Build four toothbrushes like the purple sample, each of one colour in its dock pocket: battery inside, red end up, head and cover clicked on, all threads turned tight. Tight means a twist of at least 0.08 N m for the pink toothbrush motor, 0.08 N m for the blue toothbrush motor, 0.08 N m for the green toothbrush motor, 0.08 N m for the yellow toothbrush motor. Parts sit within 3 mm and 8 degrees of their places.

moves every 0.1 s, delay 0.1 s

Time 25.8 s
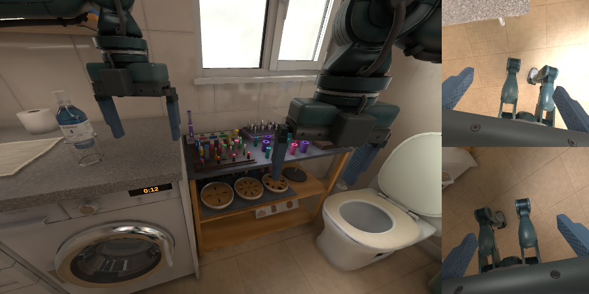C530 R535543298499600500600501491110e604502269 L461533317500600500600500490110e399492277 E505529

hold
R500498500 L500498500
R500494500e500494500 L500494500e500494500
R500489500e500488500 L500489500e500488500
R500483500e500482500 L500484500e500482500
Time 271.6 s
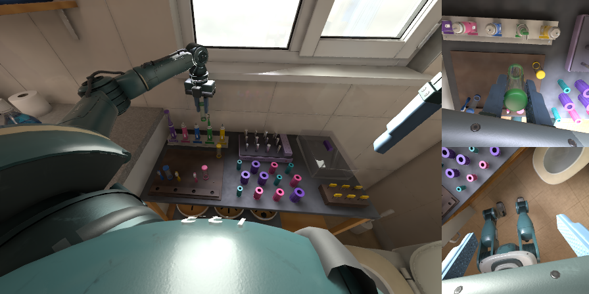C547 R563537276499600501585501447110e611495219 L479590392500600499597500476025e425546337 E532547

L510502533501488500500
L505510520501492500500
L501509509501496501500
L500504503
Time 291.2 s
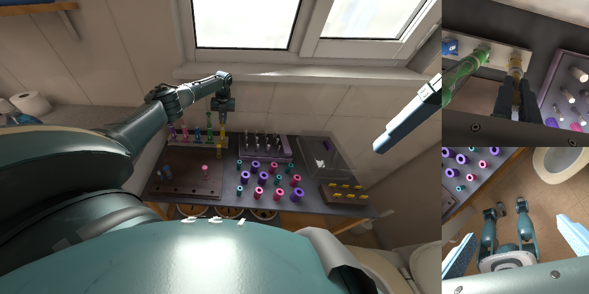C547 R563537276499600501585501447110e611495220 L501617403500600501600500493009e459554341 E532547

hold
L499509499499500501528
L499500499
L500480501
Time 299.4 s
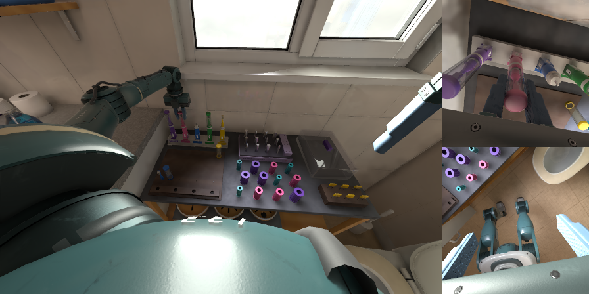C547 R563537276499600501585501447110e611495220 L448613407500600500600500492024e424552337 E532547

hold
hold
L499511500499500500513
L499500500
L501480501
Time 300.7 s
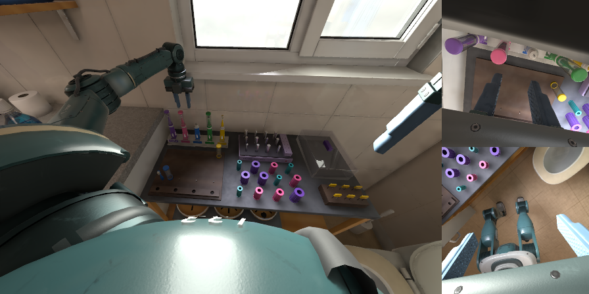C547 R563537276499600500585501447110e611495219 L457594400500600500600500492037e420545335 E532547

L535530476
L535530476
L535530476
L535529477e510510502
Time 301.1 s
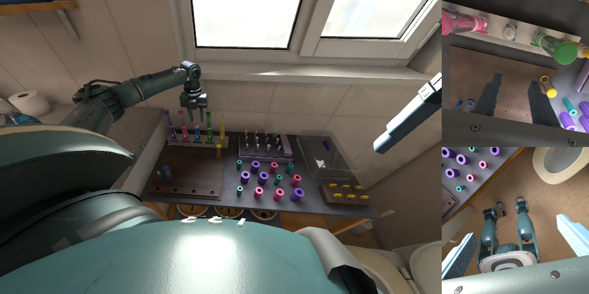C547 R563537276499600500585501447110e611495219 L472606390499600500600501492037e421551335 E532547

L535529476
L534528477
L532527478
L527522482
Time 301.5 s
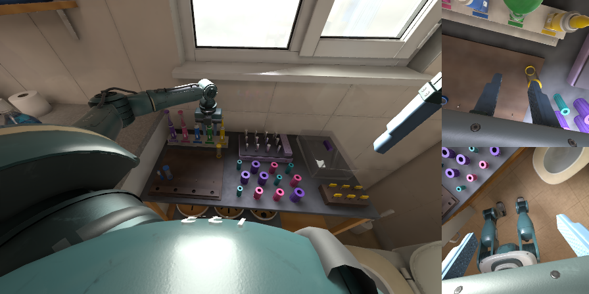C547 R563537276499600500585501447110e611495219 L487619379499600500600501492037e426556336 E532547

L519516487
L510508493
hold
L500500500
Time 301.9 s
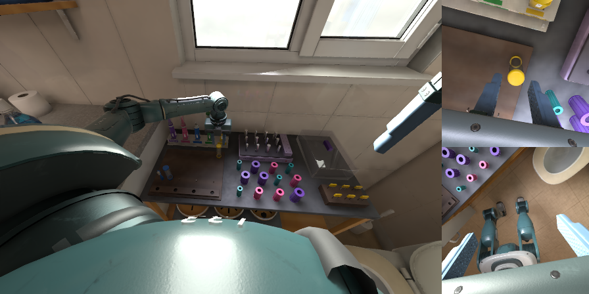C547 R563537276499600500585501447110e611495219 L495626373500600500600500492037e431560336 E532547

hold
L500501500
L500510500
L500519500
L500525500
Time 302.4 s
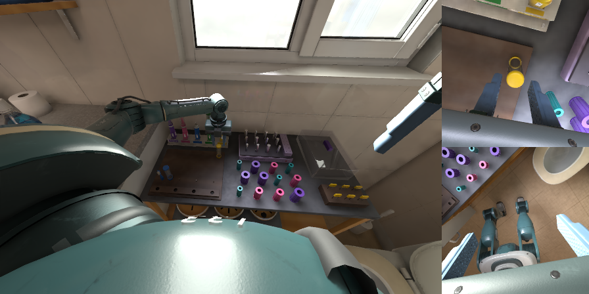C547 R563537276499600500585501447110e611495219 L495629373500600500600500492037e431561336 E532547

L500526500
L499521501
L500515500
L500508500
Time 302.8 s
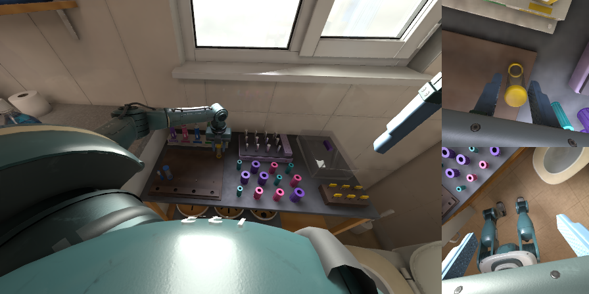C547 R563537276499600500585501447110e611495219 L495638374500600500600500492037e433565335 E532547

hold
hold
hold
L500500500500500500484
hold
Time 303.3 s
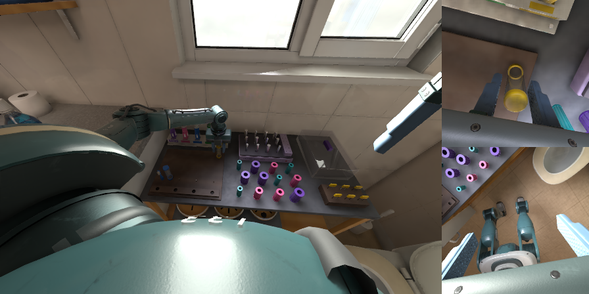C547 R563537276499600500585501447110e611495219 L495639373500600500600500492037e434566335 E532547

hold
hold
L500497500e500495502
L500485501
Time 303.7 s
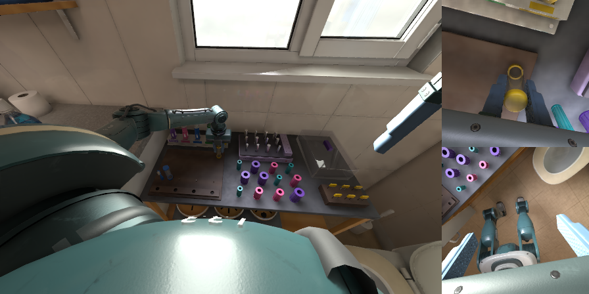C547 R563537276499600500585501447110e611495219 L495639373500600500600500492025e434565335 E532547

L501470504
L502458509
L503453514
L503451517
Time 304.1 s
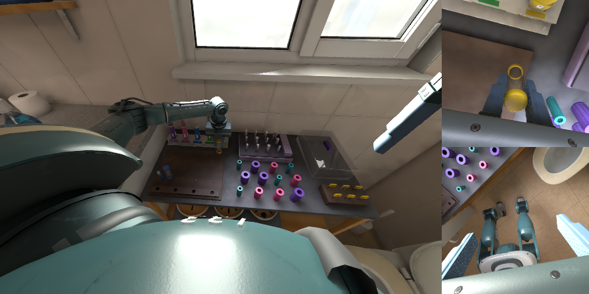C547 R563537276499600500585501447110e611495219 L496629375500600500600500492025e433561337 E532547

L503451518
L503451518
L504452518e511478506
L504453519e514477506
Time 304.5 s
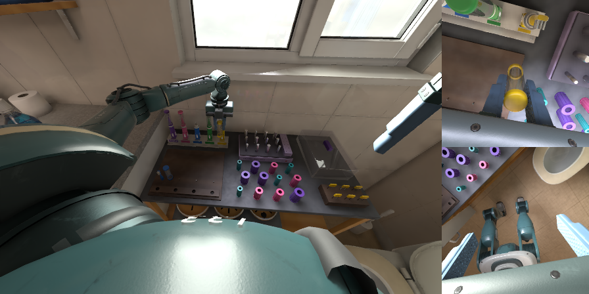C547 R563537276499600500585501447110e611495219 L497607383500600500600500492025e436553339 E532547

L503456522e519478506
L505469530
L506485537
L505501530
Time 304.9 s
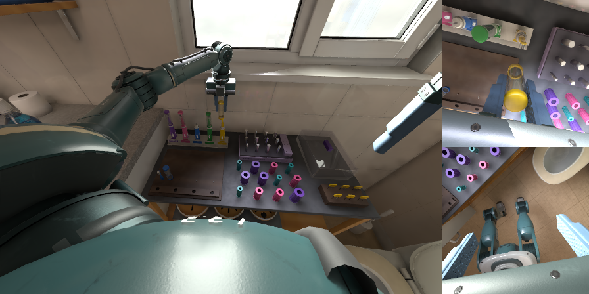C547 R563537276499600501585501447110e611495219 L499590393500600499600500492025e445544342 E532547

L502509519
L500509509
hold
hold
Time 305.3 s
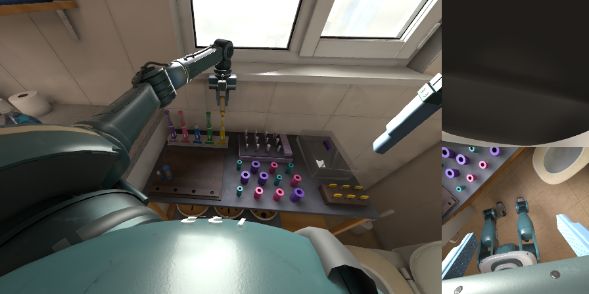C547 R563537276499600500585501447110e611495219 L500591402500600499600500492025e456543342 E532547

hold
L500502499
L500505499
L500510499
